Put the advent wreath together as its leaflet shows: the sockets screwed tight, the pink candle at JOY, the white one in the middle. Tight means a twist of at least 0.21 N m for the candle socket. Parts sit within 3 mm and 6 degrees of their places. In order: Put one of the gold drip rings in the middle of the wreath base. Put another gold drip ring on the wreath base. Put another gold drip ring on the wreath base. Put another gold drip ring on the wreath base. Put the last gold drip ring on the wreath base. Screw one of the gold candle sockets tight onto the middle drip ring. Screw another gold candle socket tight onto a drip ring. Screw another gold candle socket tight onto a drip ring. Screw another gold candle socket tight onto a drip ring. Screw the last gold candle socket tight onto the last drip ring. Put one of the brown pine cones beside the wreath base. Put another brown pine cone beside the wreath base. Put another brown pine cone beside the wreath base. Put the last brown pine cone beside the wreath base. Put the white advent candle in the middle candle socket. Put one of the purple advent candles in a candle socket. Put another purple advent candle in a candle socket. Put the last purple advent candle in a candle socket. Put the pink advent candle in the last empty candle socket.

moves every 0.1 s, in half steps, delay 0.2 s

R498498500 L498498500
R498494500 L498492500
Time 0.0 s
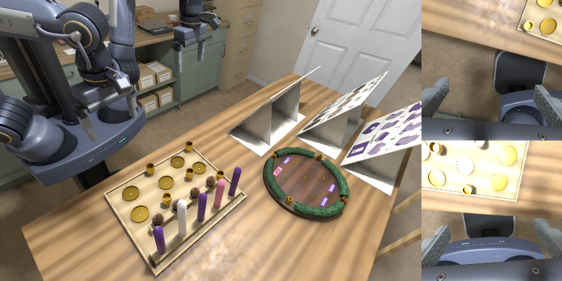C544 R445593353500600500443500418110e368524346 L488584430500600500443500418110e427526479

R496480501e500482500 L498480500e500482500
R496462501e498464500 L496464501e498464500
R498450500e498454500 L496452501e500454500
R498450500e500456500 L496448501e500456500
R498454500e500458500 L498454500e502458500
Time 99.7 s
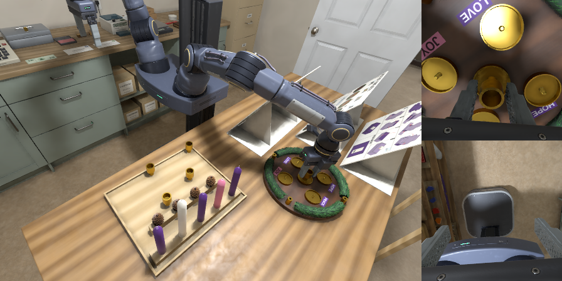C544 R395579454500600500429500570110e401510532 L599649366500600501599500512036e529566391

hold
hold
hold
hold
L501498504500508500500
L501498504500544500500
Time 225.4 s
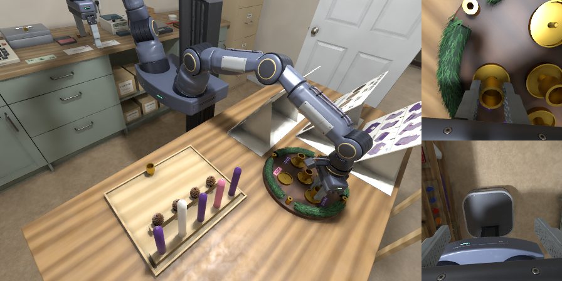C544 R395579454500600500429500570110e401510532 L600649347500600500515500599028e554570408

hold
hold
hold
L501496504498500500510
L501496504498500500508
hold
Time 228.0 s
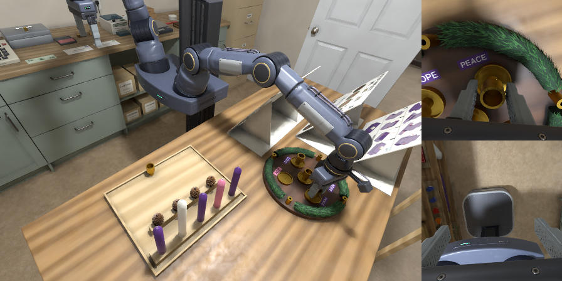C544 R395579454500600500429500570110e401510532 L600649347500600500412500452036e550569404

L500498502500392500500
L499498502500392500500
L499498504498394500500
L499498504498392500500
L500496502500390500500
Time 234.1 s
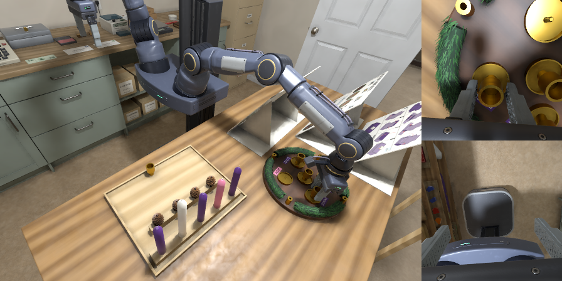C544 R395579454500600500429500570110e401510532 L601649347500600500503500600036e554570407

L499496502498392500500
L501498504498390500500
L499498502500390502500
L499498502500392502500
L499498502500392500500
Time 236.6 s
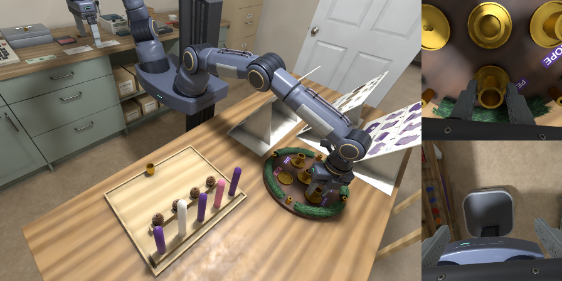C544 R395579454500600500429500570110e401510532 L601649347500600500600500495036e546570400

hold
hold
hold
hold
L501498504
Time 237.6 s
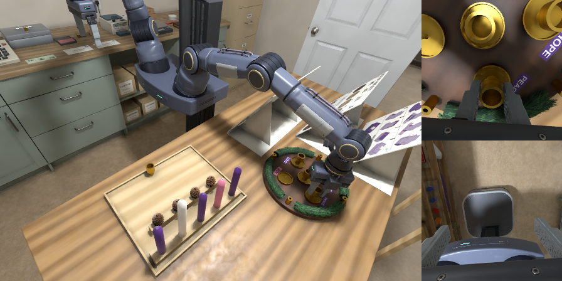C544 R395579454500600500429500570110e401510532 L600649347500600500596500473028e547570401

L501498504500610498500
L501498504500606498500
L501498504500608498500
L501498504500610498500
L501498504500610498500
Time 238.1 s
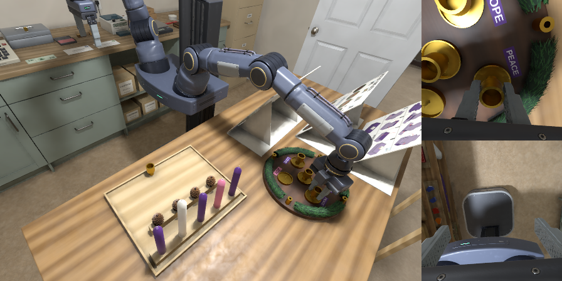C544 R395579454500600500429500570110e401510532 L600649347500600500530500405028e548570402

L501500504498606499500
L501500504498606499500
L501500504500610500500
L501500504500610500500
L501500504500608500500
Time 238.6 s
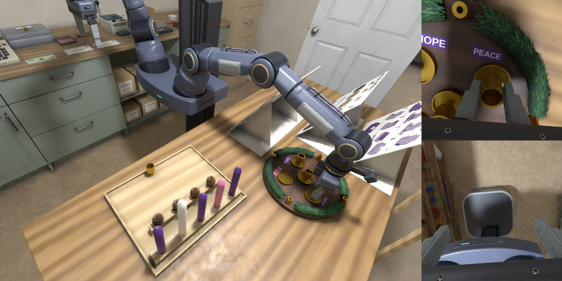C544 R395579454500600500429500570110e401510532 L600649347500600500436500423028e550569403

L501500504500608498500
L501500504500608498500
L501500504500610498500
L501500504500610498500
L501500504500608498500
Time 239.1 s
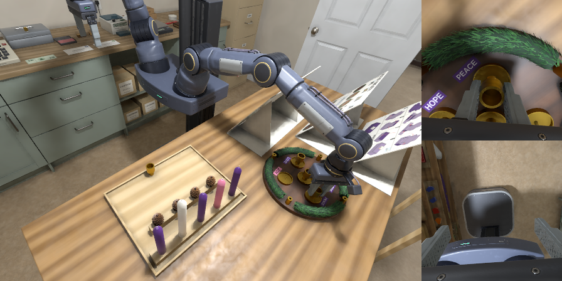C544 R395579454500600500429500570110e401510532 L600649347500600500401500512028e551570405

L501500504500608498500
L501500504500608498500
L501500504500610498500e513504511
L501500504500610498500
L501500504498608499500
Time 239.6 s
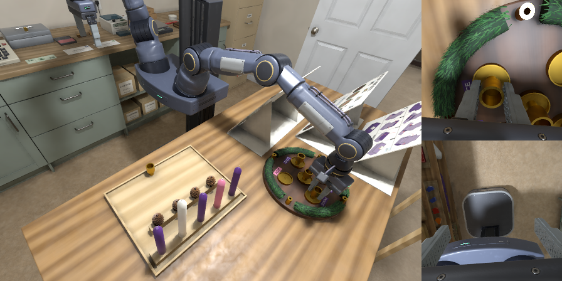C544 R395579454500600500429500570110e401510532 L600649347500600500457500590028e553570406

L501500504498610499500
L501500504500600498500
L501500504500564500500
L501500504500524500500
hold
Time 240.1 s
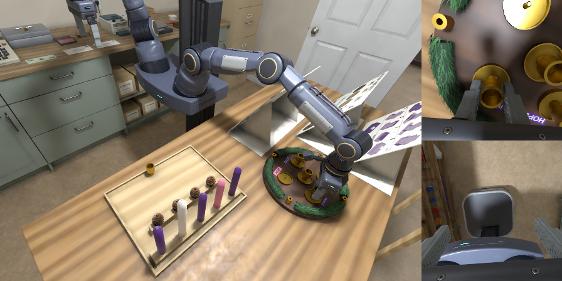C544 R395579454500600500429500570110e401510532 L600649347500600500547500588028e555571408

hold
L501500504498500500510
L501500504498500500508
L501500504500498500500
hold
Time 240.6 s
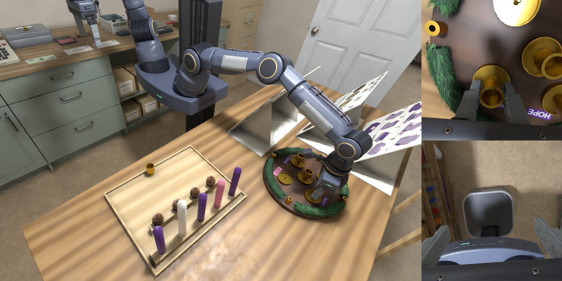C544 R395579454500600500429500570110e401510532 L600649347500600500552500585028e555571408

hold
hold
L499496502498492500500
L499496502500456500500
L500496502500416500500
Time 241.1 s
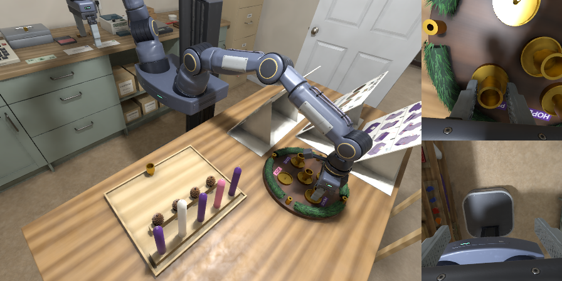C544 R395579454500600500429500570110e401510532 L601650347500600500551500586036e556571408

L498498500500396500500
L499498502500392500500
L499498502500392500500
L500498502498390500500
L500498502498394500500
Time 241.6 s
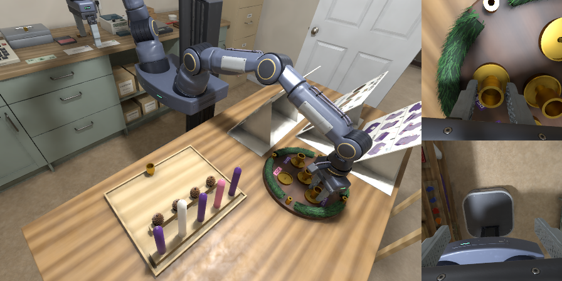C544 R395579454500600500429500570110e401510532 L600649347500600500473500596036e554570407

L499498504500392502500
L499498502500390502500
L499498502500394500500
L499498502500394500500
L499498502500390502500
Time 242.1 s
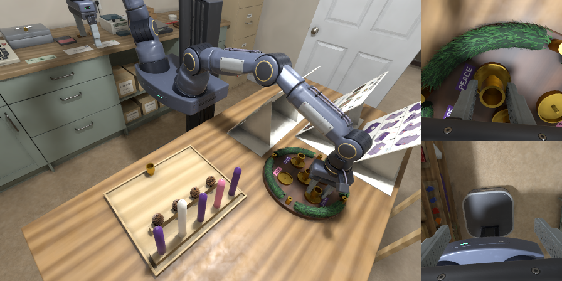C544 R395579454500600500429500570110e401510532 L600649347500600500405500530036e552570406

L499498502500392502500
L500498502500392500500
L501498504500392500500
L499498504498392500500
L499498502498392500500
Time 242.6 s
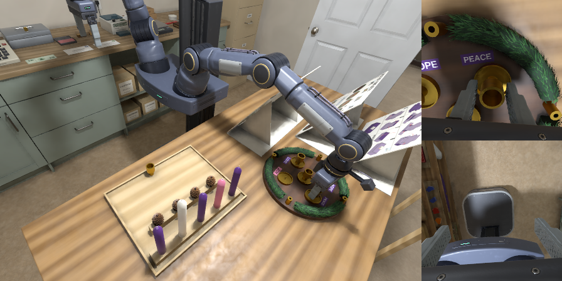C544 R395579454500600500429500570110e401510532 L600649347500600500423500436036e550570404

L500496502500392500500
L499498502500392502500
L499498502500390502500
L501498504500392500500
L501498504500392500500
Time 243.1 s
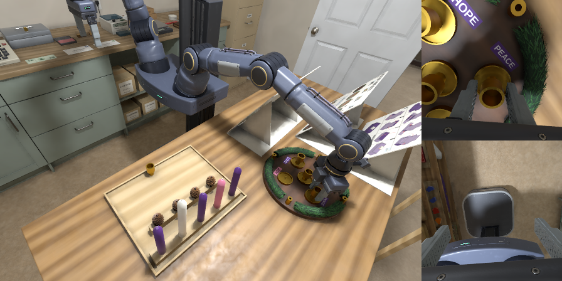C544 R395579454500600500429500570110e401510532 L600649347500600500513500401036e549570402

L499498502498392500500
L499498502498390500500
L500498502500392500500
L500498502500398500500
L499498502500436500500
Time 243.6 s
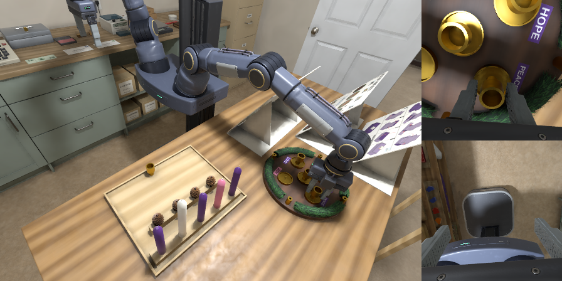C544 R395579454500600500429500570110e401510532 L600649347500600500590500457036e547570401

L499496502500476500500
hold
hold
L501498504498502500486
hold
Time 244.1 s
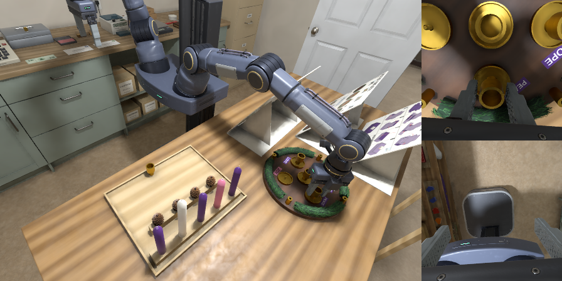C544 R395579454500600500429500570110e401510532 L600649347500600500600500495036e546570400

L500498502500500500500
L499498502
hold
hold
L500498502500508500493
L500498502500546498504
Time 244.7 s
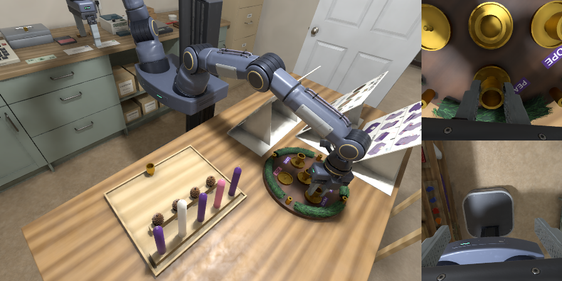C544 R395579454500600500429500570110e401510532 L600649347500600500600500494028e546570400

L500498502500586498500
L500498502500606498500
L500498502500608498500
L500498502500610498500
L500498502500612498500
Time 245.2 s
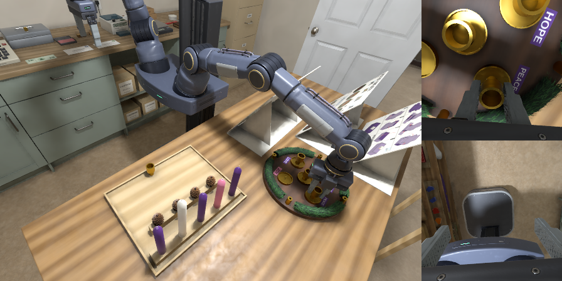C544 R395579454500600500429500570110e401510532 L600649347500600500589500454028e547570401

L499498502498610499500
L499498502498610499500
L499498504498610499500e515496511
L499498504498610499500
L499498504500610500500
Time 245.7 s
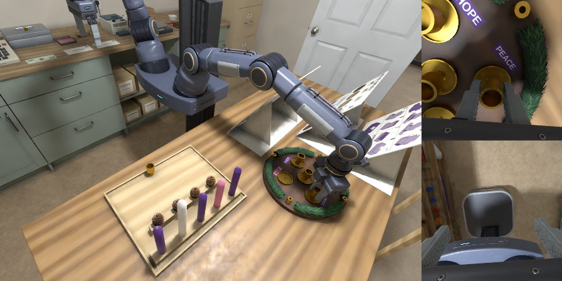C544 R395579454500600500429500570110e401510532 L601649347500600500498500400028e549570402

L499498504500610500500
L499498504500610500500
L499498504500610500500
L499498506500610500500
L499498506500610498500
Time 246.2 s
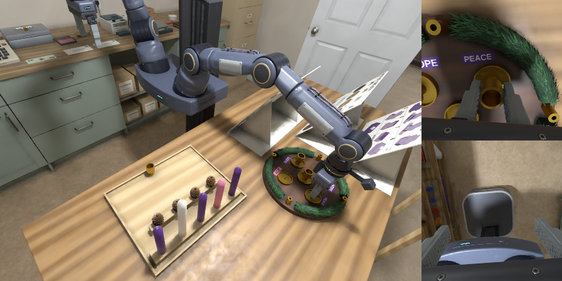C544 R395579454500600500429500570110e401510532 L600649347500600500414500449028e551570404

L501498506500612498500
L501498506500610498500
L501498506500610498500
L501498506500610498500
L501498506500610498500
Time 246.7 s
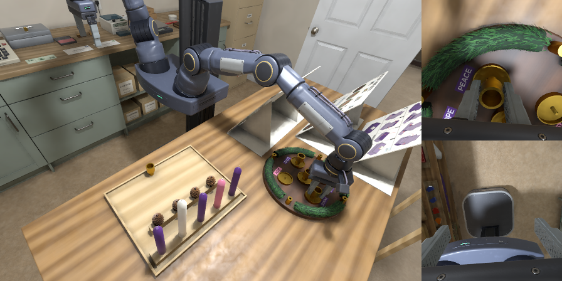C544 R395579454500600500429500570110e401510532 L600649347500600500407500537028e553570406

L501498506500606498500
L503498503500590498500
L503498503498568499500
L501498504498536499500
L499498504500514500500
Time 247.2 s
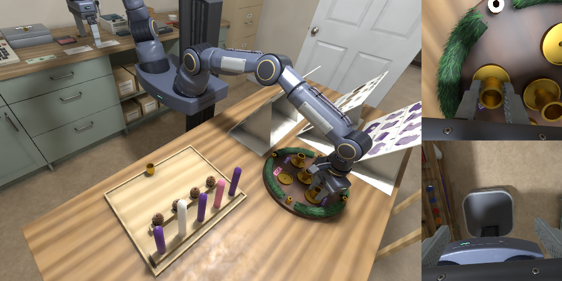C544 R395579454500600500429500570110e401510532 L600649347500600500485500599029e554571407

hold
hold
L499498504500502500511
hold
hold
hold
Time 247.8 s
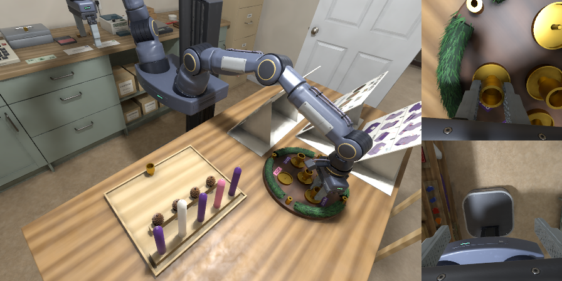C544 R395579454500600500429500570110e401510532 L601650347500600500501500600028e554571407

hold
hold
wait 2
L499480502
L497456503498496500500
L485428508498484500500
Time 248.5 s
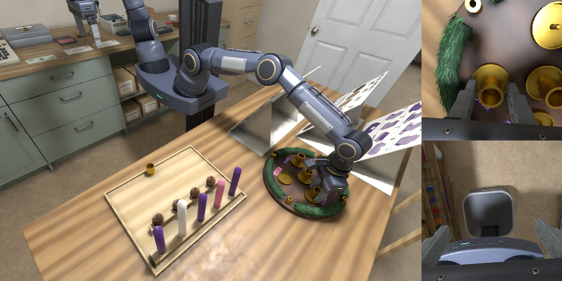C544 R395579454500600500429500570110e401510532 L601650347500600500502500600039e554571407

L470416511500470500500
L439436520500462500500
L410466527500462500500
L397490534500464500500
L397500534500466502500
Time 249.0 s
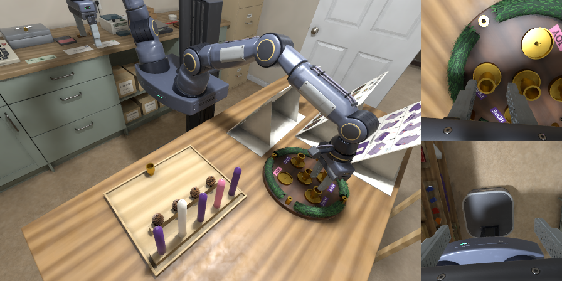C544 R395579454500600500429500570110e401510532 L594634349500600499483501599039e550554411

L395502533500468502500
L397502532502468501500
L395502535502466501500e462454521
L395504535500466502500
L393502535500468500500
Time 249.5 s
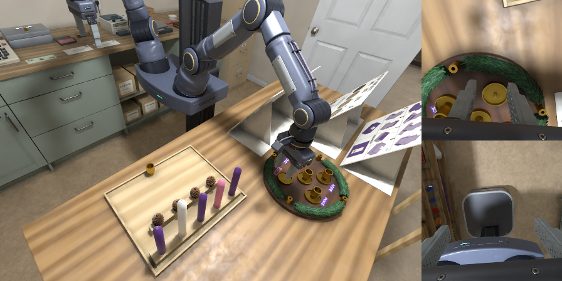C544 R395579454500600500429500570110e401510532 L566634357500600499453501588039e537534418

L395502533500468500500
L395502533500466502500
L395502533500466502500
L395502533500468502500
L395502533500468502500
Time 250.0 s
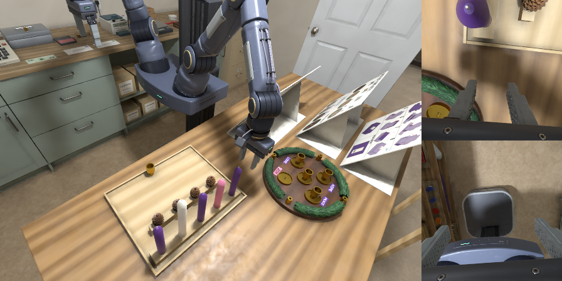C544 R395579454500600500429500570110e401510532 L538635365500600499429501570039e527524423

L393502527500466500500
L394502521500466500500
L392504513500466502500
L395504506500466502500
L391502499500466502500
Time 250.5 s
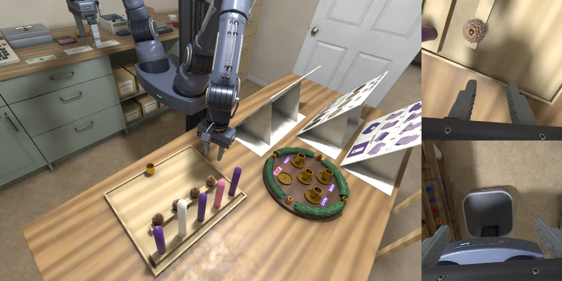C544 R395579454500600500429500570110e401510532 L510636371501600499411501545039e519520425

L393502492500468502500
L394502488500468500500e466518461
L393502488500466500500
L391502488500466502500
L401506488499468502500
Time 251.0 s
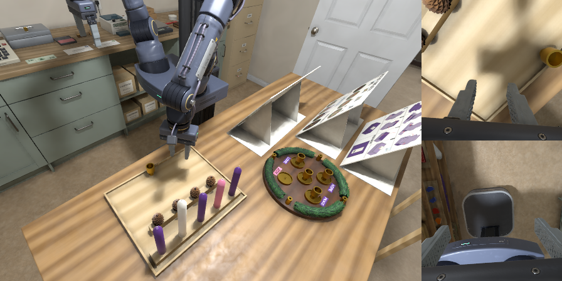C544 R395579454500600500429500570110e401510532 L481637370500600500401500517039e511523417

L430520492498472500500
L460530497500478500500
L484522500500488502500
hold
hold
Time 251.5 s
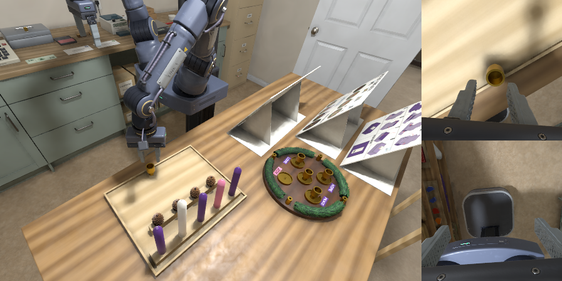C544 R395579454500600500429500570110e401510532 L459642367501600500401501490039e499529408

hold
hold
L500522500
L500544498
L502550500
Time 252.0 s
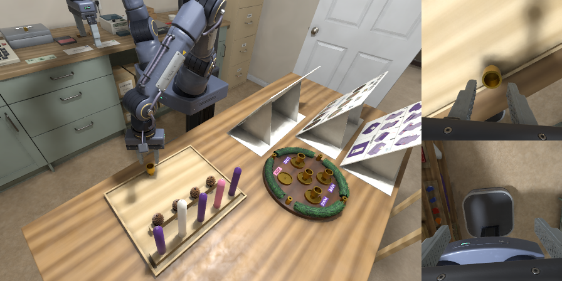C544 R395579454500600500429500570110e401510532 L459643367500600500401500488039e498529407

L502540500
L500524502
hold
hold
hold
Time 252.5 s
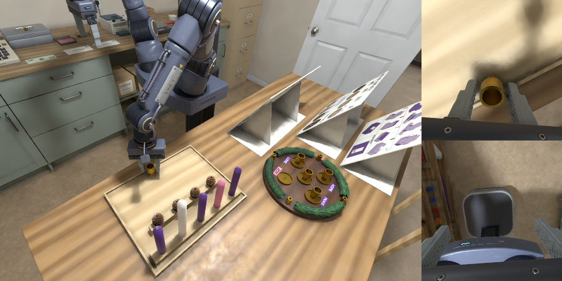C544 R395579454500600500429500570110e401510532 L459653366500600500401500488039e495535402

L500498502500500500461
hold
hold
hold
hold
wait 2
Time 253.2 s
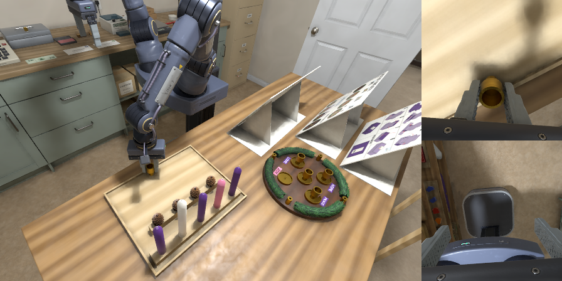C544 R395579454500600500429500570110e401510532 L459653366500600500401500488028e495535402

hold
L501486504
L505472503500494500500
L527456502500466500500
L554448502500436500500
L581460502500424500500
L598478500500422500500e540478530
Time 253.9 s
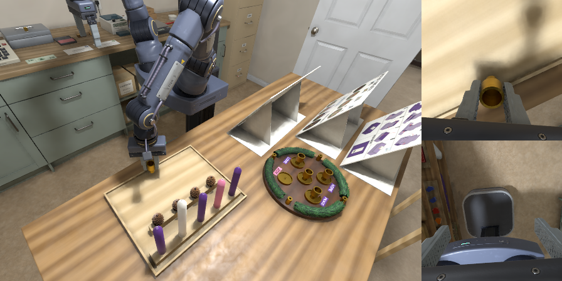C544 R395579454500600500429500570110e401510532 L461648366500600500402500478028e497531405

L606488498500424500500
L609488499500424500500
L605488500500426500500
L603488503500428500500
L605488502500426500500
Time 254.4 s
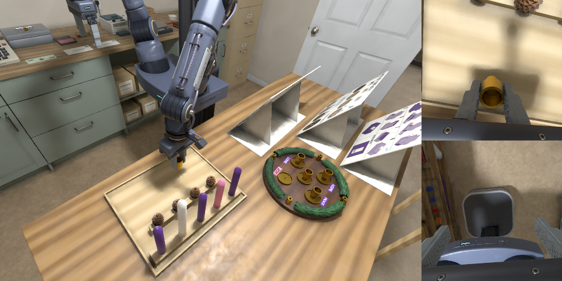C544 R395579454500600500429500570110e401510532 L486642366500600500440499420028e506525414

L607488500500426498500
L609488499500424498500
L605488500500426500500
L605488500500426500500
L605488500500426500500
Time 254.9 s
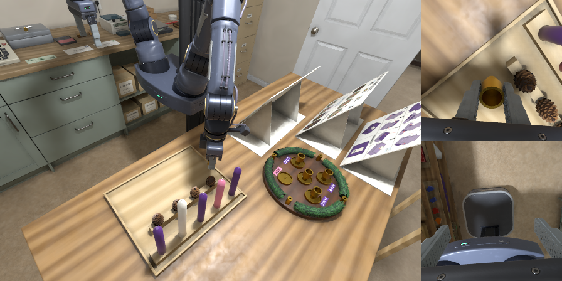C544 R395579454500600500429500570110e401510532 L514639365500600500505500400028e512523418

L603488503500428500500
L607488502500426500500
L607488500500426500500e525518486
L603488501500426498500
L603488503500426498500
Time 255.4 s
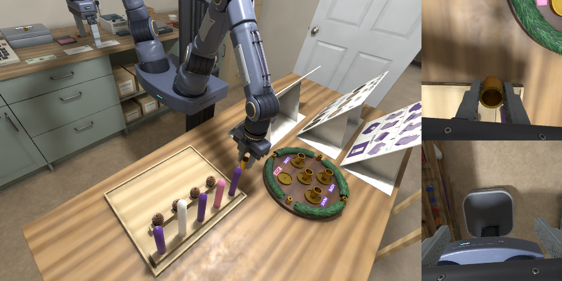C544 R395579454500600500429500570110e401510532 L542637365500600500568500427028e516525417

L603488503498426500500
L605488500498428500500
L599492502500428500500
L570510502500438500500
L537524502500452498500
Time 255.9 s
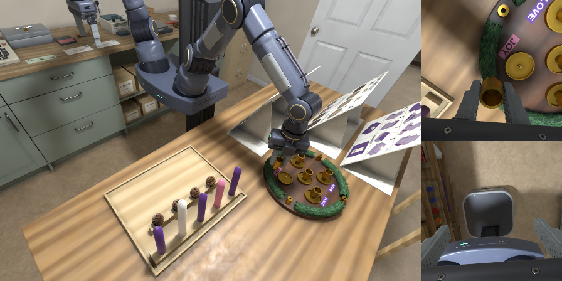C544 R395579454500600500429500570110e401510532 L570634365500600500599500487028e523532411

L515520501500474498500
hold
hold
hold
hold
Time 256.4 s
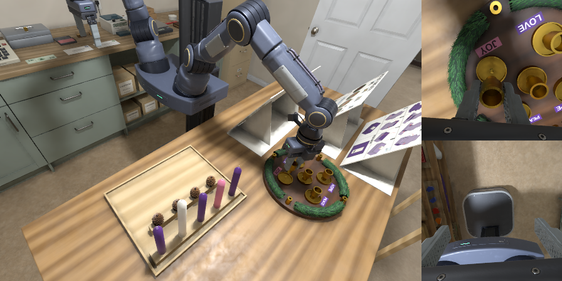C544 R395579454500600500429500570110e401510532 L581638365500600500597500522028e527539406

L499514504
L499528504
L499532504500498502500
L501524504
L501514504
L499508502
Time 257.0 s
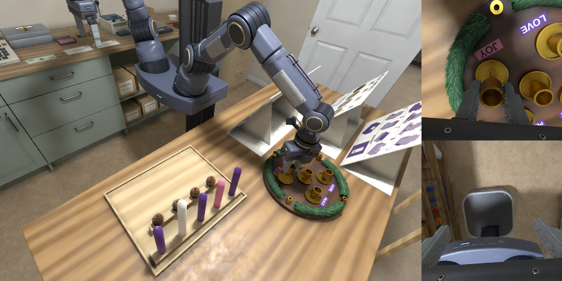C544 R395579454500600500429500570110e401510532 L580643365500600500597500522028e528541404

L499504502
hold
hold
L500496502
hold
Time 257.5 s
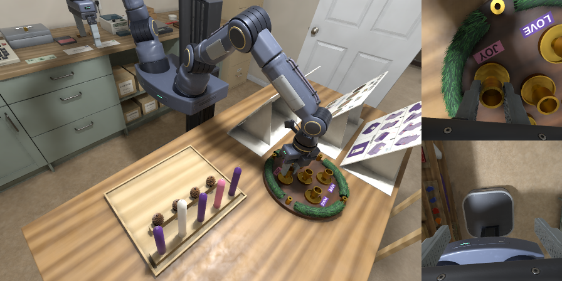C544 R395579454500600500429500570110e401510532 L580646365499600500597500523028e528543404

hold
hold
L500498502
L500500502
L501504504
L501506504
L500504502
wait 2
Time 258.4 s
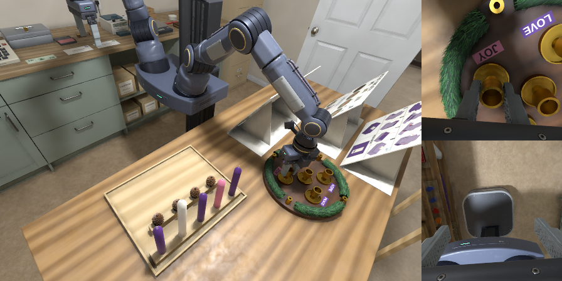C544 R395579454500600500429500570110e401510532 L580647365499600500597500523028e529543403

L499498504
hold
L500506502
L500512502
hold
hold
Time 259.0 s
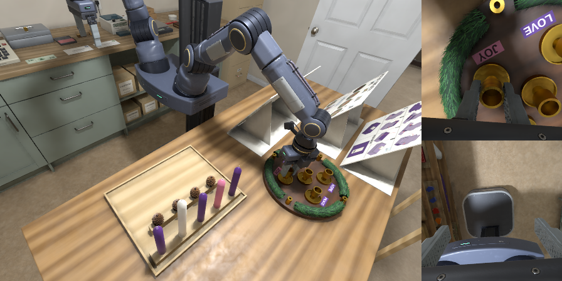C544 R395579454500600500429500570110e401510532 L580648365499600500597500523028e529544403

hold
L501502504498546500500
L501502504498592500500
L501502504498612500500
L501502504498612500500
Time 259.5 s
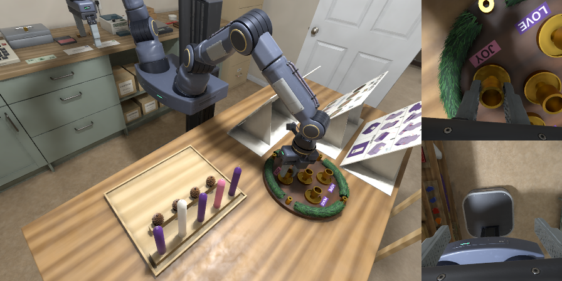C544 R395579454500600500429500570110e401510532 L580648365500600500600500501028e529544403

L501502504498610500500e525494521
L501502504498612500500
L501502504498614500500
L501502504498612500500
L501502504498612500500
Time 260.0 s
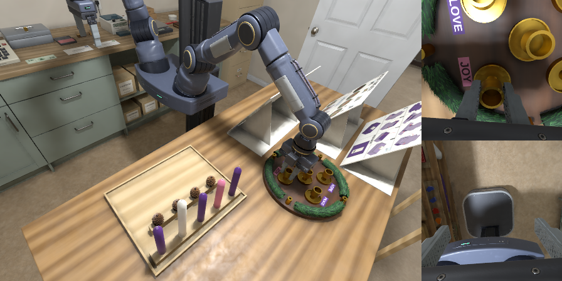C544 R395579454500600500429500570110e401510532 L580649365500600500553500415028e535543408

L501502504498612500500
L501502504498614500500
L501502504498612500500
L500502502498614500500e525502521
L501500504498612500500
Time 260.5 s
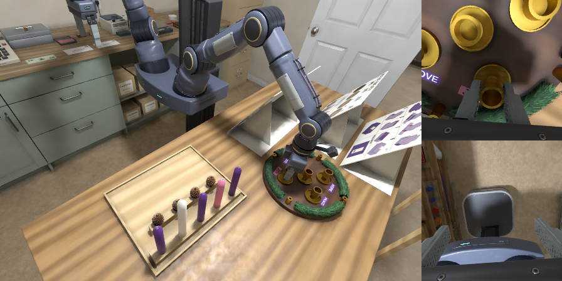C544 R395579454500600500429500570110e401510532 L580649365500600501454500411028e539542411

L501500504498612500500
L501500504498614500500
L501500504498614500500
L501500504498612500500
L500500502498612500500
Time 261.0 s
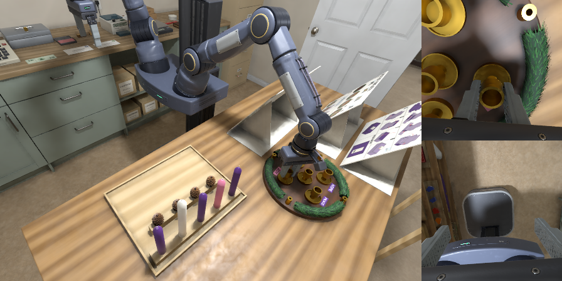C544 R395579454500600500429500570110e401510532 L580649365500600500400500493028e544542416

L500500502498610500500e525508521
L501500504498612500500
L501500504498612500500
L501500504498610500500
L500500502498612500500
